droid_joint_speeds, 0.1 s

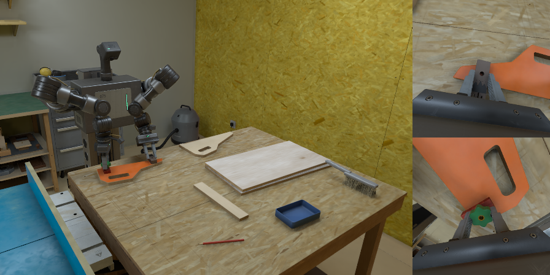R joints 119 27 -122 123 -61 12 -56, 445 -201 53, 0 0 -100, 85 -53 0, 42. L joints 117 -8 -124 132 -68 -36 37, 472 37 42, 64 -13 -76, -20 -98 0, 30. Torso joints 654. Base. Camera 1880 -761 808, -71 59 -38, 63 78 4

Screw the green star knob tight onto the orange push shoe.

[-0.01, 0.01, 0.02, 0.00, -0.01, -0.01, 0.28, 0.71, 0.00, 0.00, 0.00, 0.00, 0.00, 0.00, 0.00, 1.00, 0.000, 0.000, 0.000, 0.00]
